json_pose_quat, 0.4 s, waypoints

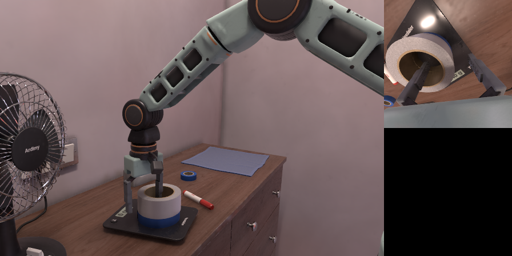R 676 40 74, 0 0 -100, 26 97 0, 80. Camera 225 562 406, 50 -84 -20, -86 -52 2
{"arm": {"position": [0.676, 0.040, 0.074], "rotation": [0.001, -0.132, -0.991, -0.001], "gripper": 0.080}}

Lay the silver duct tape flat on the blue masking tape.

{"arm": {"position": [0.658, 0.041, 0.159], "rotation": [0.000, -0.132, -0.991, -0.004]}}
